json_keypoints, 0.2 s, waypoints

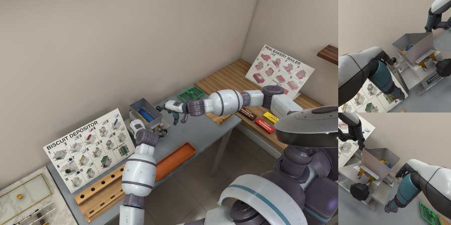R 723 -85 1009, 29 5 -96, 94 16 29, 73, tips 21 -6 153, 22 120 155, 8 55 93. L 726 141 1010, 29 -5 -95, -94 17 -30, 72, tips 21 6 153, 22 -119 156, 9 -54 93. Base. Camera 28 563 2052, 50 -47 -73, -66 -75 4
{"right": {"points": [688.5, -90.4, 1123.5, 679.3, -92.3, 995.2, 766.9, -77.1, 1022.4], "thumb": [21.2, -5.8, 152.8], "index": [21.8, 120.3, 155.2], "middle": [8.2, 54.7, 92.6]}, "left": {"points": [690.4, 147.6, 1124.6, 682.3, 149.3, 996.3, 768.9, 133.2, 1023.8], "thumb": [21.2, 6.0, 153.2], "index": [21.6, -119.0, 155.6], "middle": [9.0, -54.2, 92.8]}, "base": [0.0, 0.0, 0.000]}

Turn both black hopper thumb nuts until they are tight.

{"right": {"points": [710.1, -82.9, 1121.6, 699.9, -84.9, 993.2, 788.4, -69.5, 1020.3], "index": [21.5, 122.1, 154.9], "middle": [8.2, 54.7, 92.5]}, "left": {"points": [714.3, 147.8, 1123.8, 705.1, 149.6, 995.3, 792.9, 133.4, 1022.8], "index": [21.6, -122.0, 154.6], "middle": [9.0, -54.2, 92.9]}}
